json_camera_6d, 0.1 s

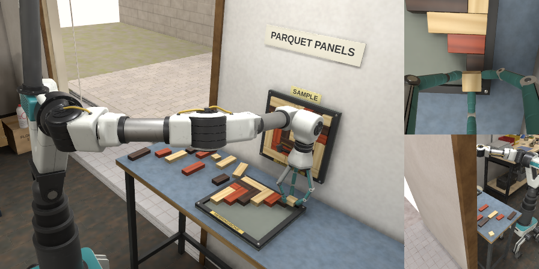R 315 226 1219, -6 89 46, 95 -8 29, 36, tips 0 -25 200, 22 13 199, -20 11 199. Base. Camera 797, 5 -89 -46
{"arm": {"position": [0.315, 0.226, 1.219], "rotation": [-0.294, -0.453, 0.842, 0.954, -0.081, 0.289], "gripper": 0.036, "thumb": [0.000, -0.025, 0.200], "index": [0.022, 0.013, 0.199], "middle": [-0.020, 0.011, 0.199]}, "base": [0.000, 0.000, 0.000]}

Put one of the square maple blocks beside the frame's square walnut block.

{"arm": {"position": [0.323, 0.231, 1.218], "rotation": [-0.253, -0.452, 0.855, 0.966, -0.069, 0.249], "gripper": 0.021, "thumb": [0.000, -0.020, 0.198], "index": [0.015, 0.007, 0.197], "middle": [-0.015, 0.009, 0.198]}, "base": [0.000, 0.000, 0.000]}
